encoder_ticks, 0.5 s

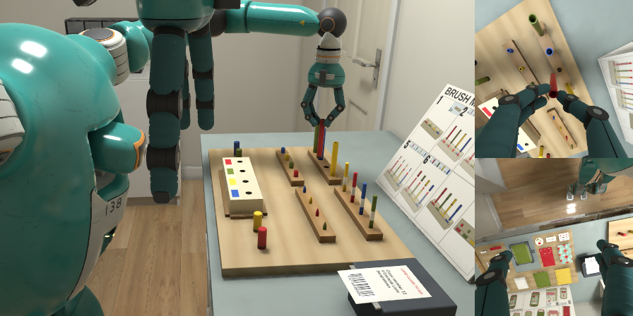R joints 130 104 -72 114 125 -115 -43, 322 -354 373, 0 0 -100, 0 100 0, 126, tips 0 -75 146, 12 74 147, -12 74 147. L joints 104 77 -83 77 -77 88 0, 554 389 169, 1 0 -100, 93 -38 0, 10, tips 0 12 146, 12 -13 147, -12 -18 146. Torso joints 448. Base. Camera 378 -688 493, -3 93 -37, 100 4 1
3526,3229,1226,3341,3472,737,1554,126,0,-75,146,12,74,147,-12,74,147,3228,2928,1102,2929,1170,3049,2049,10,0,12,146,12,-13,147,-12,-18,146,448,0,0,2048

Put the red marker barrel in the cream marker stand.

3526,3229,1226,3341,3472,737,1555,126,0,-75,146,12,74,147,-12,74,147,3245,3094,1141,3219,1204,3071,2186,7,0,9,146,12,-9,146,-12,-17,146,448,0,0,2048
